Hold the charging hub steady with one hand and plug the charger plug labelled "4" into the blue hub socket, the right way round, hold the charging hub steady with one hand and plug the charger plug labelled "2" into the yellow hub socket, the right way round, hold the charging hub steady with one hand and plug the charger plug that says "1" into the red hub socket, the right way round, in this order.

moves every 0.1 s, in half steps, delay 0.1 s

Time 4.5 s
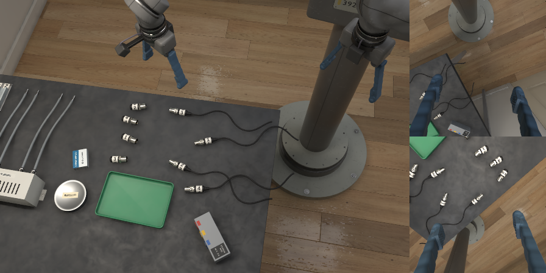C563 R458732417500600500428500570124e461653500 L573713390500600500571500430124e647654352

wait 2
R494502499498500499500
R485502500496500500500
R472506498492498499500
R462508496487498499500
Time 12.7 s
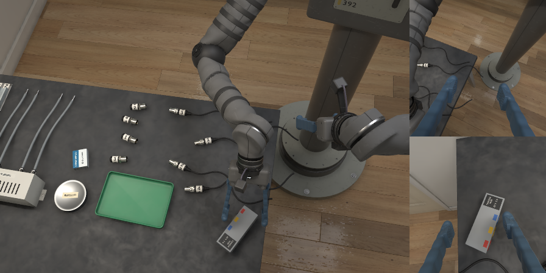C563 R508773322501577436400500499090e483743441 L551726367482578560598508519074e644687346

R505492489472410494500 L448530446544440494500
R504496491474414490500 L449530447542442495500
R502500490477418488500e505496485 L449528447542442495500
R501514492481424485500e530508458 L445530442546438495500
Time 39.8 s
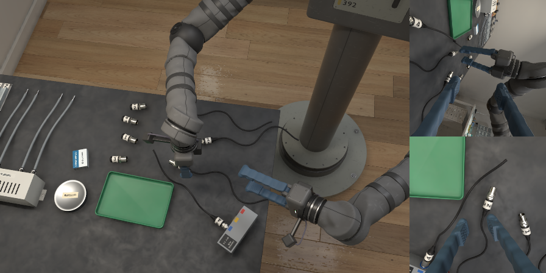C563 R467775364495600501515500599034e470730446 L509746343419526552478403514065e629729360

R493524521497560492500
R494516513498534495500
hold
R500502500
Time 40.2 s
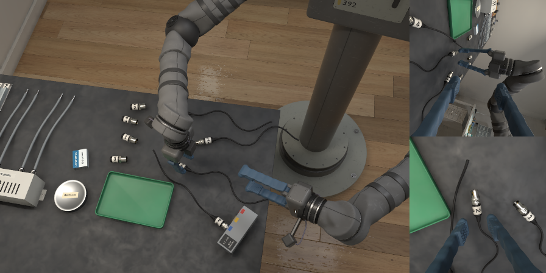C563 R466779368500600500546500589034e469730449 L509746343419526552478403514065e629729360

hold
hold
R500522500500500500496
R500544500
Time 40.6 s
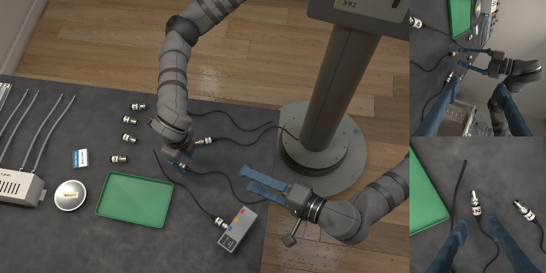C563 R466780368500600500547500588034e469731449 L509746343419526552478403514065e629729360

R500554500
R503550499
R501540498
R500532500
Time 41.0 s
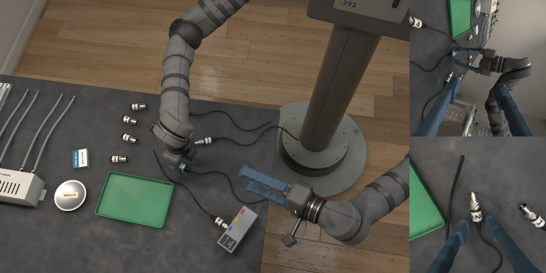C563 R466789368500600500547499588030e471735450 L509746343419526552478403514065e629729360

R500518500
hold
R500504500
hold
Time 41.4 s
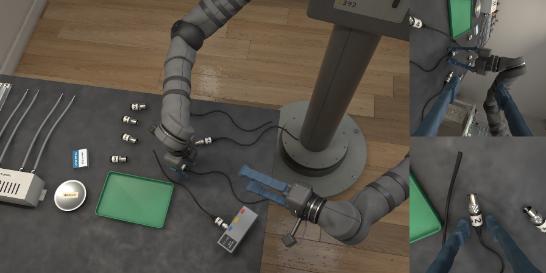C563 R466791367500600500547500588030e472736450 L509746343419526552478403514065e629729360

hold
R500502500500500500470 L500500500500500500474
hold
hold
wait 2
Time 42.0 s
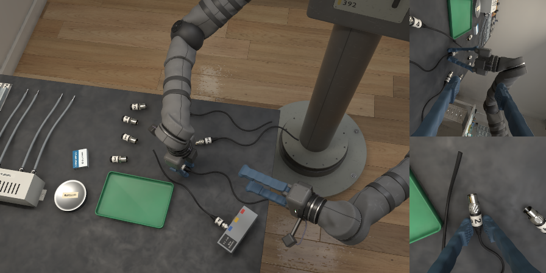C563 R466791367500600500547500588017e472736450 L509746343419526552478403514058e629729360

hold
R500496500
R502476501
R503448499500498500500e490482493 L497500501
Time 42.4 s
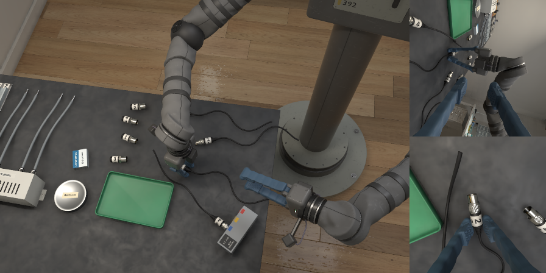C563 R466791368500600500547500588017e471735450 L509746343419526552478403514039e629729360

R507422494500490500500
R512408492502478501500 L497500501
R516412490503460503500e477442479 L497500501
R520426489502442505500e483448479
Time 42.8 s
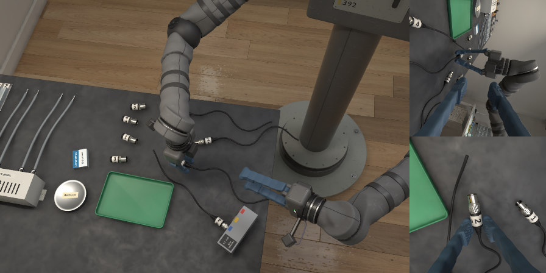C563 R468777367499600500539501592017e468728448 L509746343419526552478403514039e628729360

R518442488502432505500 L497502503
R518454490502428505500e491466485
R518462490502426505500
R518466490499426506500 L497500501
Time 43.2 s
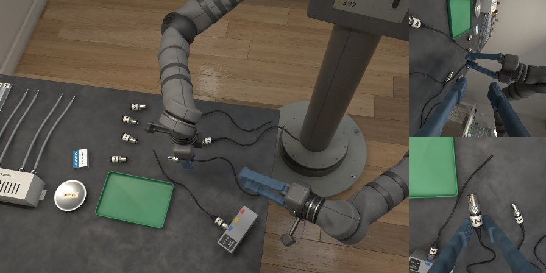C563 R471767365495600500498500600017e466722445 L508747343419526552478403514039e628729360

R518472490498426504500
R518474490498426505500 L497500503
R516478490498426505500e510514493
R518480490498426505500e512520492
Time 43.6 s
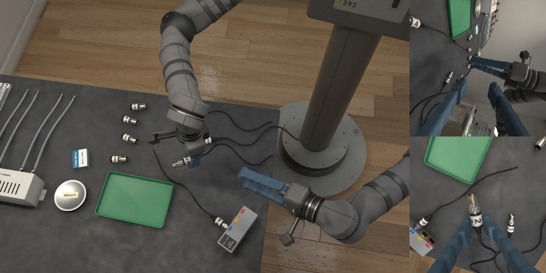C563 R474762363493600496453500588017e467722444 L508747343419526552478403514039e628729360

R518482490498426505500e508512497 L497500501
R518482488496426505500e501502503 L497502501
R516484488494426504500e501506503 L497500503
R518484488495426502500e506516501
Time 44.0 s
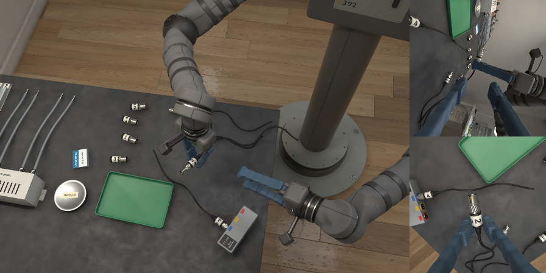C563 R477758361493599490418500558017e468724444 L508747344419526552478403514039e627729360

R518486490495426502500 L497500501
R518486490495426502500 L497502501
R519488491493426501500e504510502
R520490489494426499500e504508500
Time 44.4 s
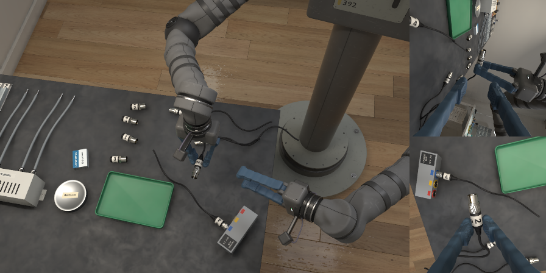C563 R480756359498599484401500515017e470727444 L507747344419526552478403514039e627729360

R520490489494426499500 L497500501
R520492489494426499500
R522492490492426499500 L497500503
R522494490493426497500e507502490
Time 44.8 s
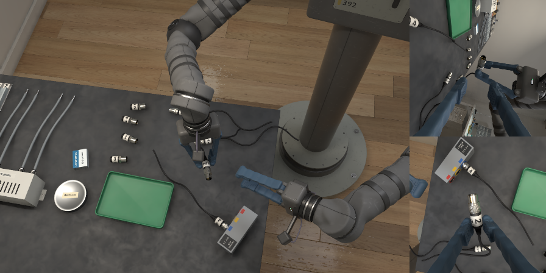C563 R484754357506598481405500469017e471729443 L507747344419526552478403514039e627729361

R523494488495426496500e507498484
R523494488495426496500e506490481 L497502501
R527498488495432496500e507490479
R527500488495442496500
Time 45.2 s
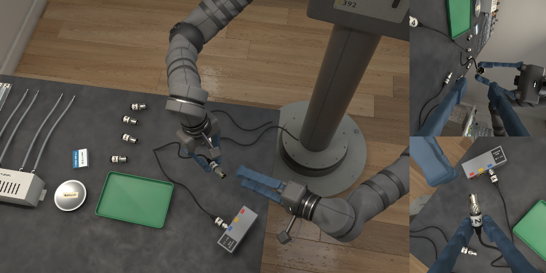C563 R488753355517597483429501430017e472728440 L506747345419526552478403514039e626729361

R519502491496462498500 L499500502
R511502496
hold
hold
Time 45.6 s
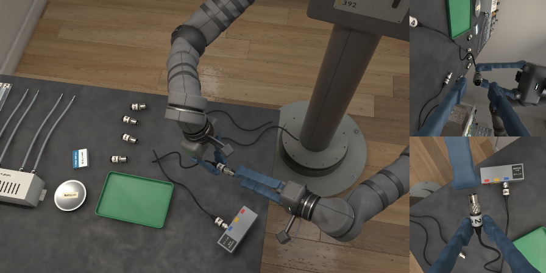C563 R491753354522597486446500416017e474728438 L506747345419526552478403514039e626730361

hold
L492502503475510517500
L483506508447518535500
L470508517425526550500
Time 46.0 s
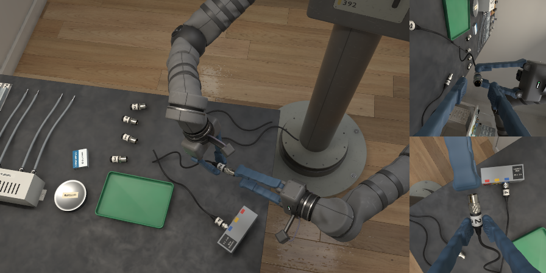C563 R492753354521597486446500416017e474728438 L505747345419526553488405528039e625729361

L463512523420528552500
L457514527432524544500
L458514525451516531500
R500500500501498498500 L470510517473508516500
